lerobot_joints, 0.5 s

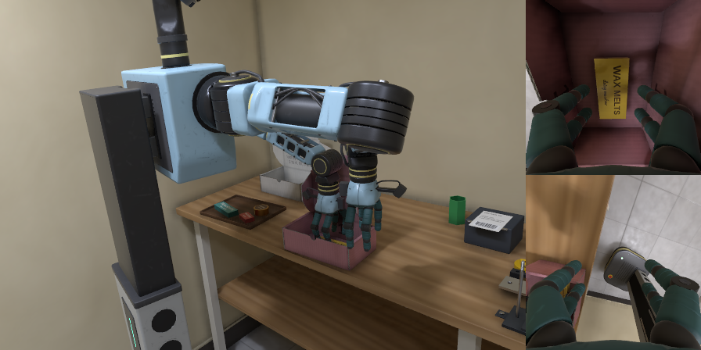R joints 92 80 -117 132 -107 72 25, 332 -287 966, 0 0 -100, -87 -50 0, 84, tips 19 -50 131, 19 50 131, -19 50 131, -19 -50 131. L joints 68 -1 -106 68 74 -68 -90, 423 -60 850, 1 0 -100, 97 25 1, 63, tips 19 40 131, 19 -40 131, -19 -39 131, -19 39 131. Torso joints 812. Base. Camera -290 -918 1410, 48 82 -31, 84 -53 -10
{"right_j1.pos": 92.4, "right_j2.pos": 80.4, "right_j3.pos": -117.0, "right_j4.pos": 132.3, "right_j5.pos": -107.1, "right_j6.pos": 72.0, "right_j7.pos": 24.7, "right_grip.pos": 75, "right_thumb_x.pos": 18.5, "right_thumb_y.pos": -50.0, "right_thumb_z.pos": 131.0, "right_index_x.pos": 18.6, "right_index_y.pos": 49.7, "right_index_z.pos": 131.2, "right_middle_x.pos": -18.6, "right_middle_y.pos": 50.3, "right_middle_z.pos": 131.1, "right_ring_x.pos": -18.6, "right_ring_y.pos": -50.0, "right_ring_z.pos": 130.9, "left_j1.pos": 68.1, "left_j2.pos": -0.8, "left_j3.pos": -106.0, "left_j4.pos": 68.2, "left_j5.pos": 73.8, "left_j6.pos": -67.8, "left_j7.pos": -90.2, "left_grip.pos": 56, "left_thumb_x.pos": 18.6, "left_thumb_y.pos": 39.7, "left_thumb_z.pos": 130.9, "left_index_x.pos": 18.6, "left_index_y.pos": -39.6, "left_index_z.pos": 131.1, "left_middle_x.pos": -18.6, "left_middle_y.pos": -39.3, "left_middle_z.pos": 131.2, "left_ring_x.pos": -18.6, "left_ring_y.pos": 39.5, "left_ring_z.pos": 130.9, "t1.pos": 812.3, "forward.pos": 0.0, "left.pos": 0.0, "turn_left.pos": 0.0}

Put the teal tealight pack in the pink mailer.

{"right_j1.pos": 92.4, "right_j2.pos": 80.4, "right_j3.pos": -117.0, "right_j4.pos": 132.4, "right_j5.pos": -107.2, "right_j6.pos": 72.0, "right_j7.pos": 24.8, "right_grip.pos": 75, "right_thumb_x.pos": 18.5, "right_thumb_y.pos": -50.1, "right_thumb_z.pos": 131.0, "right_index_x.pos": 18.6, "right_index_y.pos": 50.0, "right_index_z.pos": 131.1, "right_middle_x.pos": -18.6, "right_middle_y.pos": 50.1, "right_middle_z.pos": 131.1, "right_ring_x.pos": -18.6, "right_ring_y.pos": -50.3, "right_ring_z.pos": 130.8, "left_j1.pos": 74.9, "left_j2.pos": 9.0, "left_j3.pos": -105.1, "left_j4.pos": 92.7, "left_j5.pos": 73.4, "left_j6.pos": -73.8, "left_j7.pos": -77.3, "left_grip.pos": 56, "left_thumb_x.pos": 18.6, "left_thumb_y.pos": 40.4, "left_thumb_z.pos": 130.9, "left_index_x.pos": 18.6, "left_index_y.pos": -39.5, "left_index_z.pos": 131.1, "left_middle_x.pos": -18.6, "left_middle_y.pos": -40.3, "left_middle_z.pos": 131.2, "left_ring_x.pos": -18.6, "left_ring_y.pos": 40.7, "left_ring_z.pos": 130.9, "t1.pos": 812.4, "forward.pos": -0.2, "left.pos": 0.0, "turn_left.pos": 0.0}
